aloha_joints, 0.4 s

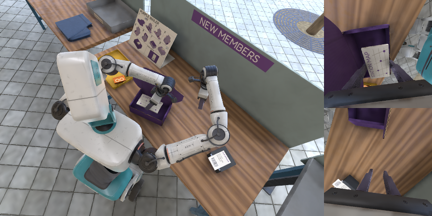R joints 122 45 -107 81 -78 106 -61, 500 -347 193, -1 -18 -98, 100 5 -2, 40. L joints 119 -15 -103 70 -60 103 -8, 381 -57 136, -2 34 -94, -100 -6 0, 85. Torso joints 224. Base. Camera -86 -295 986, 48 16 -86, 47 -88 10
[2.072, -0.254, -1.793, 1.215, -1.040, 1.790, -0.143, 0.66, 2.135, 0.794, -1.866, 1.408, -1.354, 1.856, -1.070, 0.31, 0.224, 0.000, 0.000, 0.000]

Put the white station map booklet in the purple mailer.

[2.007, -0.262, -1.840, 1.208, -1.085, 1.737, -0.154, 0.64, 2.133, 0.793, -1.866, 1.405, -1.354, 1.855, -1.072, 0.31, 0.224, 0.000, 0.000, 0.000]
